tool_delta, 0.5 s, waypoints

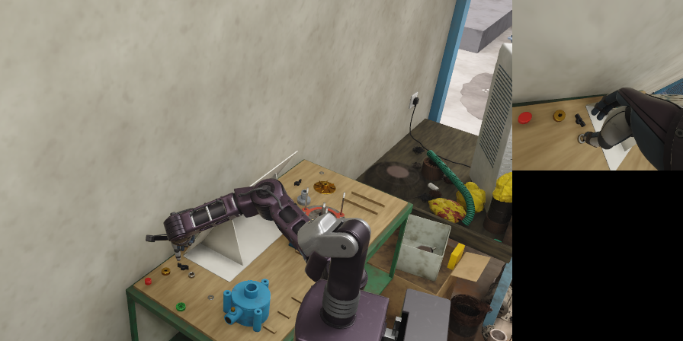R -178 1117 1259, 0 100 2, 0 -2 100, 28, tips 13 19 105, 20 60 105, 5 60 105, -8 33 55, -18 33 50. Base. Camera 1238, 2 54 84, 100 -5 0

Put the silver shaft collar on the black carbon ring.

R469513563500499534499t500499500i500500500m500500500r500500499l500500500 B500500500
